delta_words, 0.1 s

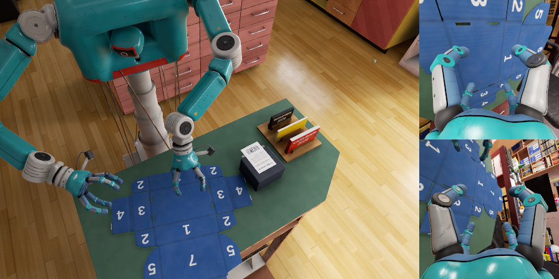R -283 767 346, 89 39 -23, -16 -19 -97, 92, tips 0 -55 123, 51 0 123, 0 51 123, -51 0 123. L -61 832 419, 11 88 -46, 83 -34 -44, 92, tips 0 55 123, 50 0 123, 0 -50 123, -50 0 123. Base. Camera 918, 1 81 59, 100 -1 0

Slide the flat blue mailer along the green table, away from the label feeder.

R left 1 down 4 close 15t500508500i492500500m500492500r508500500 L down 6 close 18t500492500i488500500m500512500r512500500 B500500500
